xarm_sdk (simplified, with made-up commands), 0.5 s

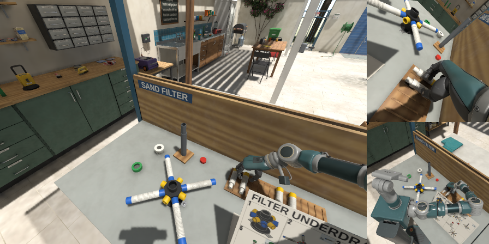R 464 -354 77, 0 1 -100, 58 82 1, 30, tips 15 24 124, 24 69 125, 6 70 126, -10 40 66, -21 39 60. Base. Camera 138 -19 682, 79 -11 -61, -14 -99 0
arm.set_servo_cartesian([463.9, -353.8, 76.9, 179.6, -0.6, 144.7])
arm.set_gripper_position(265)
arm.move_thumb(15.0, 24.4, 124.4)
arm.move_index(23.9, 69.0, 125.1)
arm.move_middle(6.0, 69.6, 125.6)
arm.move_ring(-9.7, 40.4, 66.0)
arm.move_little(-21.4, 38.7, 59.6)
base.move(0.0, 0.0, 0.0)

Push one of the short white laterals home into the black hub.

arm.set_servo_cartesian([465.8, -358.2, 67.9, 180.0, -0.4, 141.2])
arm.set_gripper_position(263)
arm.move_thumb(14.5, 24.1, 124.4)
arm.move_middle(6.0, 69.5, 125.6)
arm.move_ring(-9.8, 40.1, 65.6)
arm.move_little(-21.2, 38.7, 59.7)
base.move(0.0, -0.1, 0.0)
